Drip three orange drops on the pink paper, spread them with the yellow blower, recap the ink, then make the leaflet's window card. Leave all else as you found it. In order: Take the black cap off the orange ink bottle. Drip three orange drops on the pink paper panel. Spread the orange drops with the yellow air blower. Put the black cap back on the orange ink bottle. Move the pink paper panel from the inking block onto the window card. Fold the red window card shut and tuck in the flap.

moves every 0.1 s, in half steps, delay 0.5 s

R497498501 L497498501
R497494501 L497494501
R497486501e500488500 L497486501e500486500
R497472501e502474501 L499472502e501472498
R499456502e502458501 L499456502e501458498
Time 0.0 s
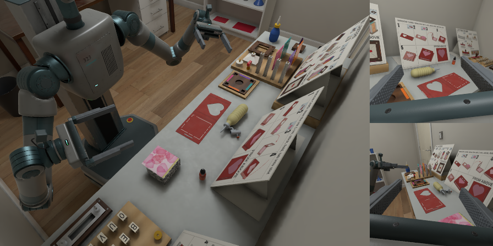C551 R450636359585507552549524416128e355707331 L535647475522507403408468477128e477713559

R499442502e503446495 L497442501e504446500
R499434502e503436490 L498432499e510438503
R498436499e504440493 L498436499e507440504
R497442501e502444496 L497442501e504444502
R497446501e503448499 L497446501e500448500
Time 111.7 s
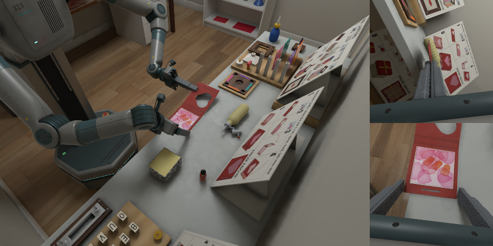C551 R487693400534581547581500441118e381656369 L512687452581500441483404477001e458646566

R507496495 L486460466537500471500
R508496493 L485464463537502471500
R511496492 L487466460537502471500e524486461
R511496492 L486468457537502471500
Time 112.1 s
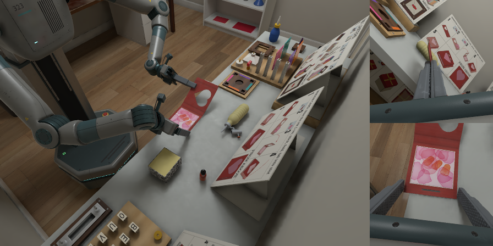C551 R488693400534581547581500442118e381656369 L511679449581500441468416456001e461642565

R512496490 L485472454537500471500
R512496490 L486474453538500472500
R513496488 L487478451538500472500
R514496489 L487480451538502472500
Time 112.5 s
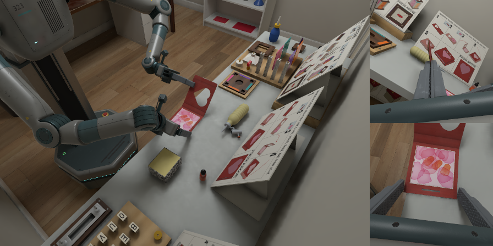C551 R489693399534581547581500442118e382655369 L509673444581500442456435438001e465640561

R515496487 L486486448537502471500
R515496487 L486488448537502471500e519490440
R515496487 L484492447537502471500
R514496489 L484494447538502472500
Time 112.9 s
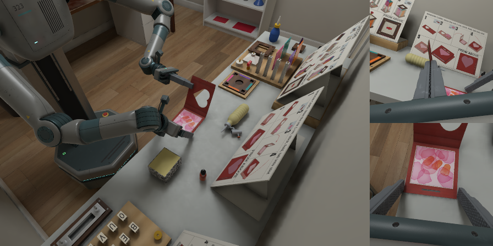C551 R491693397534582547581500442118e384653369 L507669438581500442448455427001e468639554

R514498489 L485498450538500472500
R513496488 L486500453538500472500
R513496488 L488504456537502471500
R511498487 L491508460537502471500e509488446
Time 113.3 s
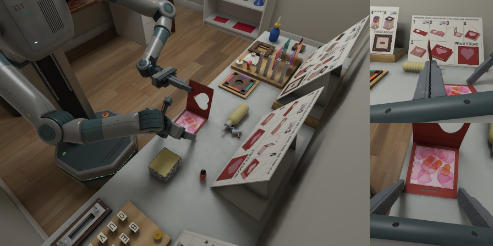C551 R494693395534582547581499442118e387650370 L505666429581500442443485420001e471638545

R510498489 L491512464537502471500
R510498489 L492514467538500472500
R509498491 L493518470538500472500
R506498492 L494520472538500472500
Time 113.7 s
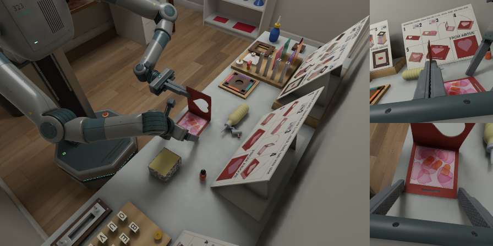C551 R497693393534582547581500442118e389648370 L504666420582500442443514419001e474636535

R505498494 L492526476539500470500
R503498495 L490528479539500470500
R502498496 L489530481539500470500e499496457
L488532483538502472500e499494457
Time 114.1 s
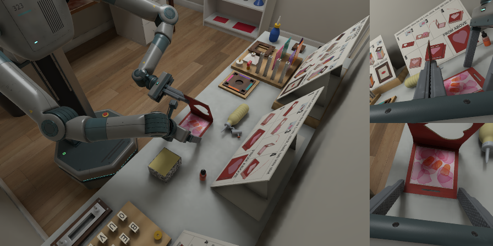C551 R499693391535581547581499441118e391646370 L502668414581500442447540425001e475635526

L487532482538502472500
L486532484538502472500
R498498499 L486534484538502472500
L487532487536502473500
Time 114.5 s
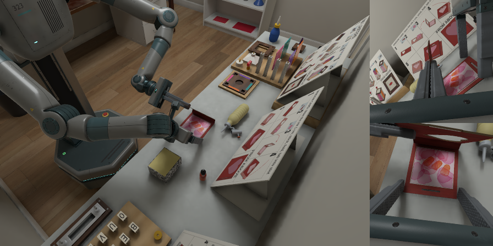C551 R500693390535581547581499441118e393644371 L501672409582500442456564437001e475635518

L487524487528502480500
L487512489518502487500
L487502489510502494500
R498498499500500500510 L487496489
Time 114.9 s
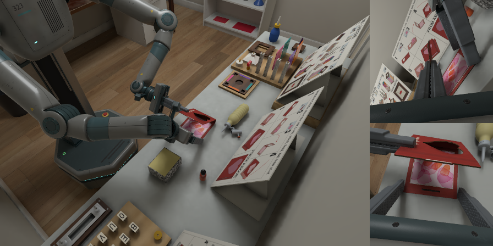C551 R501693390534581547581500441118e393643371 L500678406582500442468583454001e474634511

hold
L493494496
hold
R496494500
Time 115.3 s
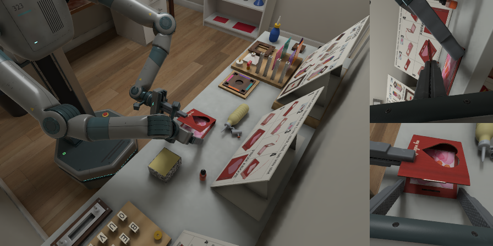C551 R501693390534581547581500441118e393643371 L498682404582500442480593471001e473635506

R487476489
R479454476
R472432466497500501500e490486470
R471426463493500505500e498474472
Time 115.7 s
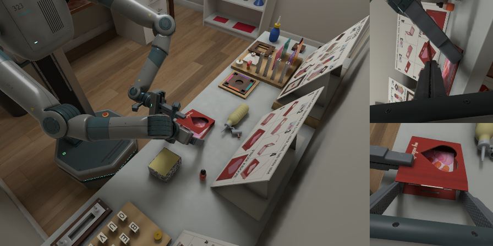C551 R501693389534581547581500441128e393643371 L497682402581500442481594473001e473635505

R478434473485498513500e517460484
R487448487475498519460
R496460500469498522460
R500464504465500525460
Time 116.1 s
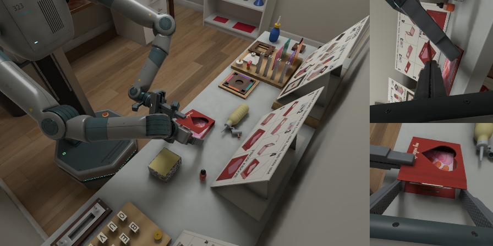C551 R499690388534581547581500441128e392643369 L497682402581500442480594473001e473634505

R501466507464500527460
R500468504464500527460
R501478507464500527460
R503490508465500525460
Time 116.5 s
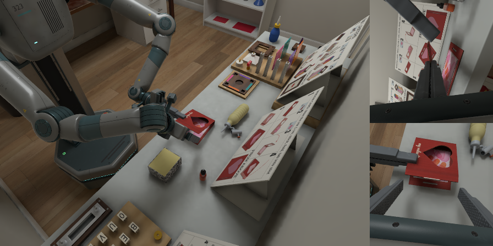C551 R496680383530586541581500441107e393638365 L497682402581500442480594473001e473635505

R504500511467500521487
R504504509472500520500
R502504505480500513500
hold
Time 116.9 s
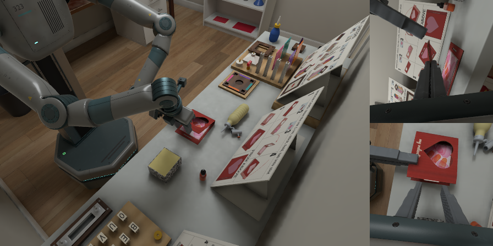C551 R496674384516596522581500442043e402627369 L497682402581500442480594472001e473635505

hold
hold
hold
hold
